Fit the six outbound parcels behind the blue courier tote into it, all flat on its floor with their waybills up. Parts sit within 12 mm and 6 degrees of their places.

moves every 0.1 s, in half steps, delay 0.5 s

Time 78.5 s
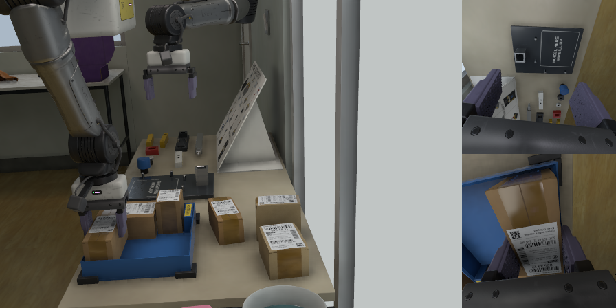C517 R430611486500600500400500497054e422491451 L457560569500600497401500512094e503507638

hold
hold
R502502499500500500513
hold
hold
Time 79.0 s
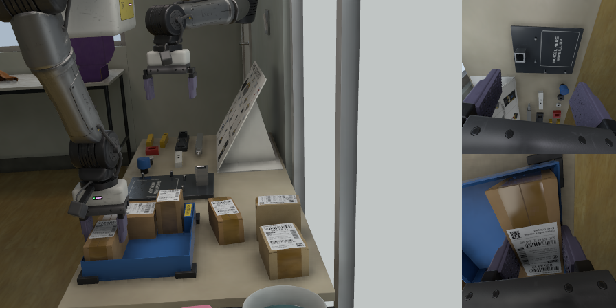C517 R430613486500600500400500497054e422493451 L457560569500600497401500512094e503507638

hold
hold
hold
hold
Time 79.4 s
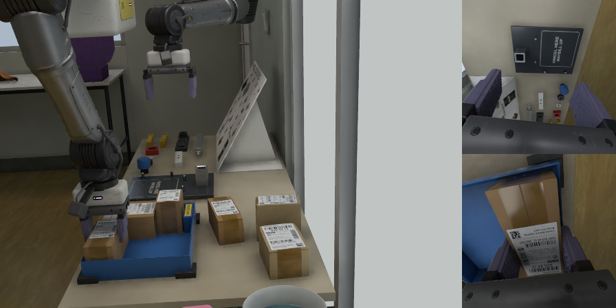C517 R430613486500600500400500498054e422493451 L457560569500600497401500512094e503507638

hold
R498492501
R500482500
R502462499
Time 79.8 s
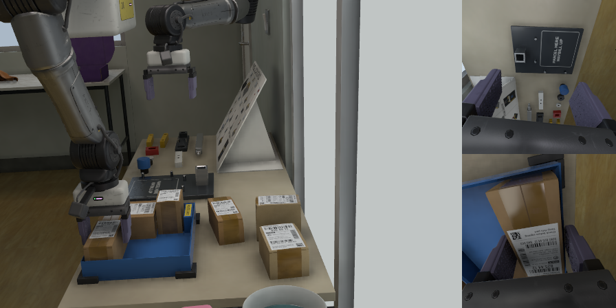C517 R430613485500600500400500497067e422493451 L457560569500600497401500512094e503507638

R504446502
R519448507500498500500
R538462517500496500500
R566480531500494500500
R585494538500492500503
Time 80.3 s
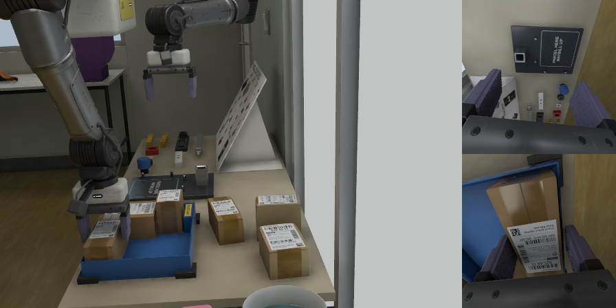C517 R430610486500600500400500497067e422489451 L457560569500600497401500512094e503507638

R597500543500492500500
R599502542500492500500
R600500543500490500500
R599500544500490500500
